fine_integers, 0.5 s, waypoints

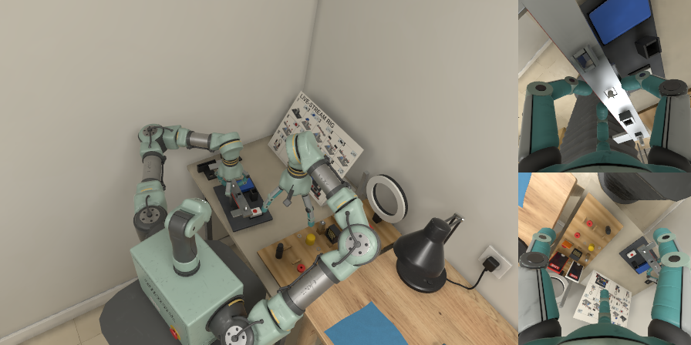R 382 -20 373, 0 0 -100, 0 100 0, 142, tips 0 -82 147, 71 41 147, -71 41 147. L 419 312 121, 3 -1 -100, 95 -30 3, 40, tips 0 33 134, 21 -16 131, -20 -16 131. Base. Camera -238 -501 1340, 48 49 -73, 75 -66 6
38237,-2043,37338,-10,-31379,15,14210,0,-8186,14667,7071,4081,14674,-7070,4079,14674,41945,31150,12102,25092,18501,240,4040,0,3323,13369,2053,-1583,13137,-1981,-1598,13147,0,0,0

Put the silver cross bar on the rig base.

38241,-2061,37340,-12,-31381,17,14210,0,-8180,14669,7068,4079,14675,-7068,4078,14675,42021,31212,12769,25071,18510,248,5927,0,3954,14163,3102,-1987,13845,-3157,-2026,13916,3,8,-2
